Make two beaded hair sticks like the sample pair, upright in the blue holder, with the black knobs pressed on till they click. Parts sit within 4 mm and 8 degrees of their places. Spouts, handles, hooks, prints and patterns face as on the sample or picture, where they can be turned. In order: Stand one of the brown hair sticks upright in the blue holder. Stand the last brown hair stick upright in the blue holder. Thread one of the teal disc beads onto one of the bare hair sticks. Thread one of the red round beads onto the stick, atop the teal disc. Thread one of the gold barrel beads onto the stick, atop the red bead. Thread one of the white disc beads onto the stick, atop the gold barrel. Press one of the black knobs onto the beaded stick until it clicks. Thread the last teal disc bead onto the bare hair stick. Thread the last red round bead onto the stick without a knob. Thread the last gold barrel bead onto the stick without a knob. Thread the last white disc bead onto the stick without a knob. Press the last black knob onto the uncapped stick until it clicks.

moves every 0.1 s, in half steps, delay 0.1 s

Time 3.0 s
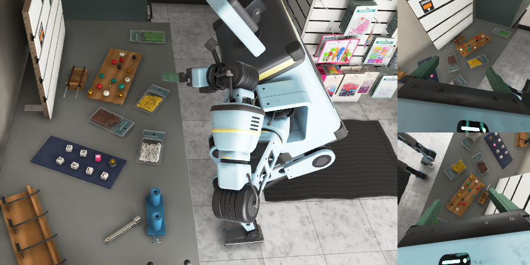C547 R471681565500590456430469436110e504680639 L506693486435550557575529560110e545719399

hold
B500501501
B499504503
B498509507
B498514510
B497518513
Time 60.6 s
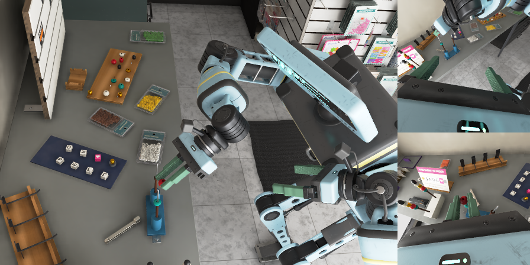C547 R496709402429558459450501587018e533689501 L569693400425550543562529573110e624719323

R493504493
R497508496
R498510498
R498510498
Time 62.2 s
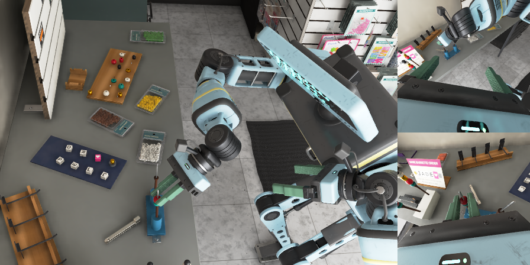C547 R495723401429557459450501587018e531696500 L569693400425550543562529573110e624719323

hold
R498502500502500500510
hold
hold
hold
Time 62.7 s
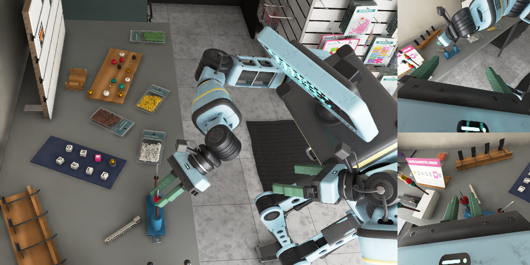C547 R495724401429558459450500587028e531696500 L569693400425550543562529573110e624719323

R502498500
R504490501
R507478503
R511452508500502500500
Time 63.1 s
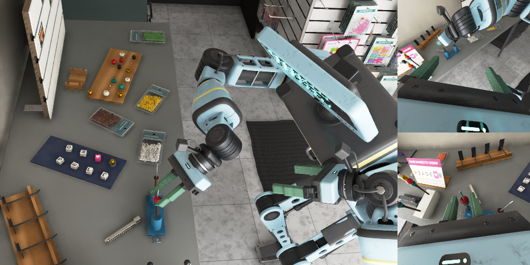C547 R495722401429558459450500587028e531696500 L569693400425550543562529573110e624719323

R516430514500504500500
R510426529500504500500
R499436547500506498500
R486454571500506498500
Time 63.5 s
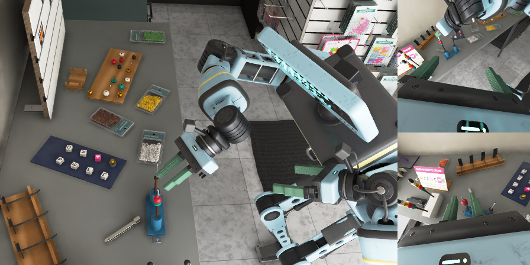C547 R498708406428558461452500588028e533689502 L569693400425550543562529573110e624719323

R477472588500506500500
R470480598500506500500e491492586
R471484600502506500500e497490587
R471484600502506500500
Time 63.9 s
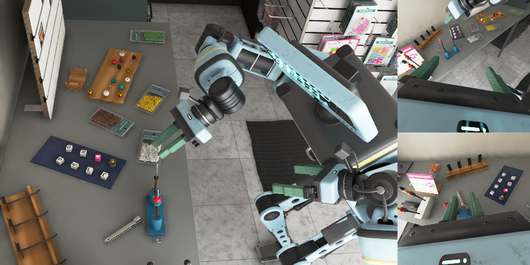C547 R492702426427558464456501590028e531686518 L569693400425550543562529573110e624719323

R470484598500506498500
R469486600500506498500
R471492600502506500495
R471494601502506500500e515512585
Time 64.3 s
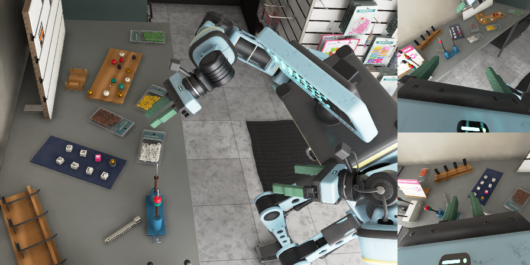C547 R486698448426558468461500592028e531687537 L569693400425550543562529573110e624719323

R471498600500506500500e518514580
R469498600500508500500e522516580
R471500600502506498500e525516575
R471500600502506498500
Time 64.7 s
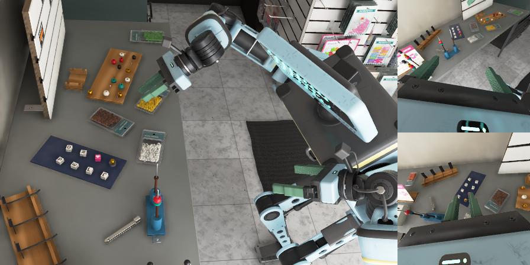C547 R479698470424559472465500594023e535690555 L569693400425550543562529573110e624719323

R471504600500506500500
R472518593500506500500
R473532589500506500500
R476552581500506500500
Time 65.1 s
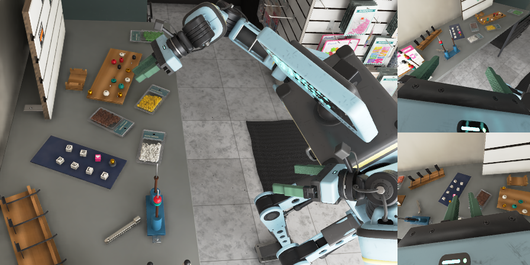C547 R473701492423559475469500595023e541696570 L569693400425550543562529573110e624719323

R479566572500508500500e532534550
R478574570500508498500e533534548
R480576570500506498500e535532543
R480578572502506500500
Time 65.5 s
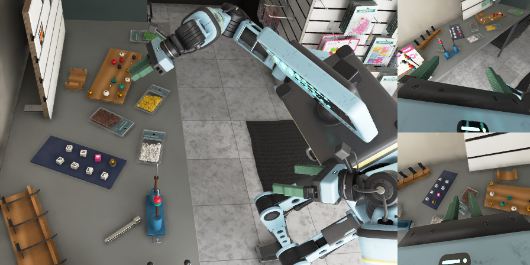C547 R469715508422560479474500597023e549704581 L569693400425550543562529573110e624719323

R480576570500506500500
R478576568500506500500
R477572564500506500500
R479570552500506500500
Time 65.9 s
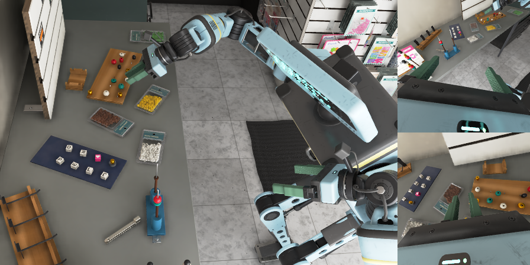C547 R464732524422560483478500598023e556711590 L569693400425550543562529573110e624719323

R479564538500506500500
R485548519
R491528505502502500500
R496512499
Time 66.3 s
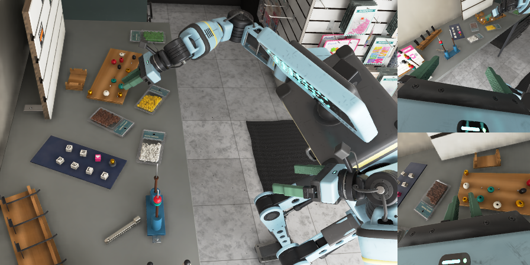C547 R460744530421560485481500598023e559715592 L569693400425550543562529573110e624719323

R498502498500502500500
hold
hold
R498508498
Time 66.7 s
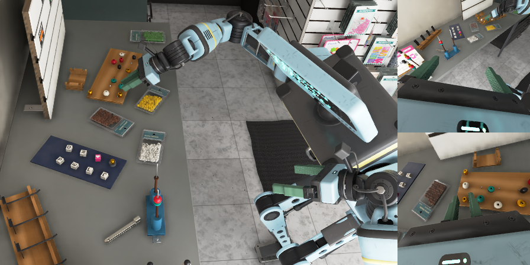C547 R460745530421560486482499598023e558716591 L569693400425550543562529573110e624719323

R493516497
R487526496500500498500
R485532496
R487530496498500500500e493500495
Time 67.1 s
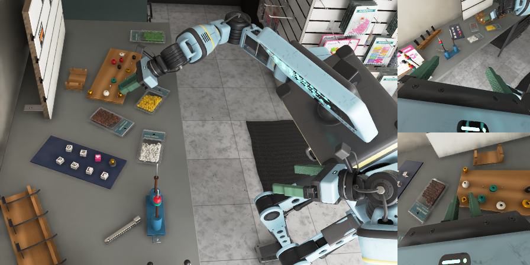C547 R458749530422561486482500598023e557717590 L569693400425550543562529573110e624719323

R490524498
R494512499
R498508500
hold
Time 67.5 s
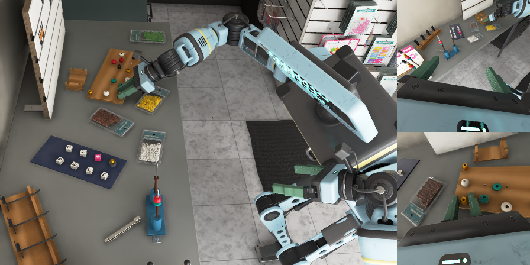C547 R456754529421560486482500598023e556717589 L569693400425550543562529573110e624719323

hold
R500500498500500500493
hold
R500500500500500500494
hold
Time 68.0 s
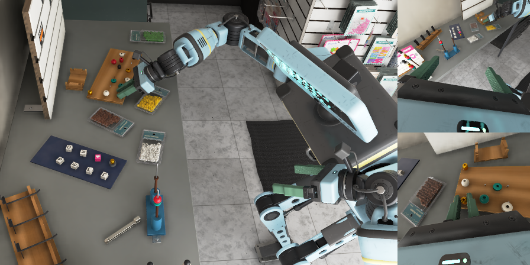C547 R456754529421560486482500598016e556717589 L569693400425550543562529573110e624719323

R500500500500500500495
hold
R500500500500500500495
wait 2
R502492500
R503482495
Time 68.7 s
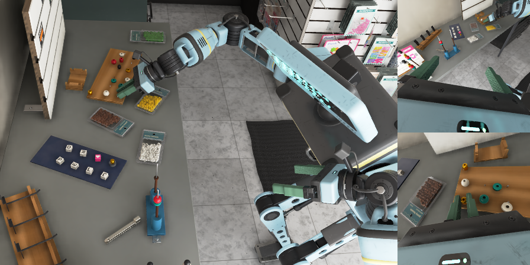C547 R456754529421560486482500598014e556717589 L569693400425550543562529573110e624719323

R513470482500498500500
R527462466500496500500
R543462447500494500500
R554464429502494500500
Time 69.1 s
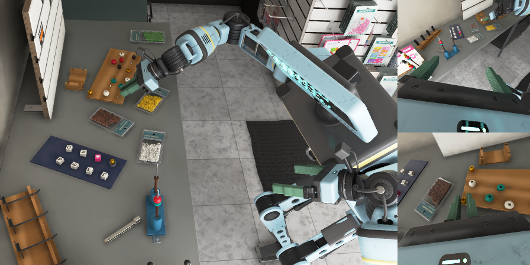C547 R460747524422560484481500598014e556716589 L569693400425550543562529573110e624719323

R561466420502494500500
R563468420500492498500e479484481
R563468420500492498500e474480474
R563466422500494500500e471478470
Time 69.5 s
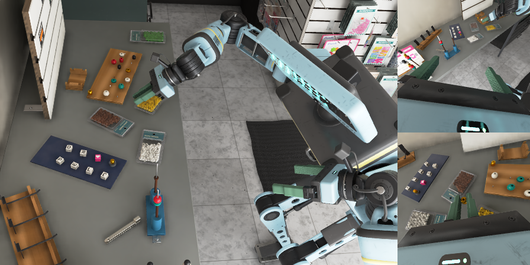C547 R474739506423560480475500597014e552713586 L569693400425550543562529573110e624719323

R563468422500492500500
R563468420500492500500
R563468420500492500500
R559468420500494500500e461468443
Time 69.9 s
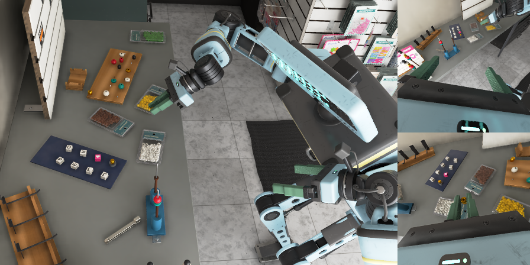C547 R488732488424560476470500595014e545709578 L569693400425550543562529573110e624719323

R550466416500494500500
R537466411502492500500
R524468405500492500500
R513468401500492500500e468468408
